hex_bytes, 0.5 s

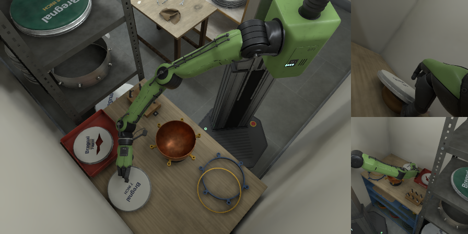R -199 1055 250, 0 82 -58, -1 -58 -82, 35, tips 15 12 111, 15 81 112, 6 43 74, -10 40 66. Base. Camera 1116, 0 89 46, 100 0 0

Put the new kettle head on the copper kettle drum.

7F79157558DA81E7CCB0280182E7FF80F7D97F58037FE7F18008007E5800800800
